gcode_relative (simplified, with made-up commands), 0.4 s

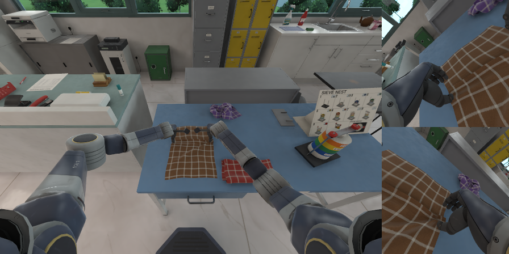R 654 -118 842, 2 0 -100, 100 0 2, 43, tips 15 18 124, 21 75 126, 4 76 125, -13 76 122, -28 78 110. L 649 107 843, 2 0 -100, -100 0 -2, 41, tips 15 -19 124, 21 -75 126, 4 -75 126, -13 -76 122, -28 -77 109. Base. Head 0 48. Camera 114 0 1540, 67 0 -75, 0 -100 0

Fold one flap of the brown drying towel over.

T1 G91 G1 X2.4 Y-0.8 Z-2.0 A0.0 B-0.4 C0.0 S54.1
T1 M100 (thumb) -0.2 -4.2 0.1
T1 M100 (index) 0.1 4.7 0.0
T1 M100 (middle) -0.1 4.7 0.0
T1 M100 (ring) 0.0 3.9 0.0
T1 M100 (little) -0.1 4.8 0.1
T2 G91 G1 X0.4 Y-1.4 Z-2.4 A0.0 B-0.2 C0.0 S53.5
T2 M100 (thumb) 0.3 4.9 0.0
T2 M100 (index) 0.0 -5.1 0.0
T2 M100 (middle) 0.0 -5.3 0.1
T2 M100 (ring) 0.0 -3.8 0.0
T2 M100 (little) -0.1 -5.4 0.1
